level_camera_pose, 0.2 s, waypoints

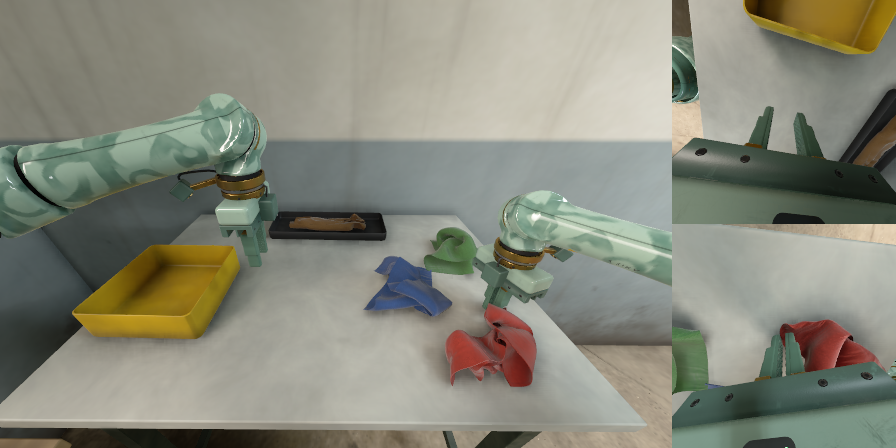R 325 390 307, 2 100 -6, 29 -6 -95, 6. L -143 262 324, 0 100 0, 0 0 100, 30. Base. Head 0 32. Camera 1243, 0 52 85, 100 0 0
R581597327502600494529494405006 L464565331500600500500500600030 B500500500 E500500

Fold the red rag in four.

R582598326502600494529494404001 L464566331 E499500
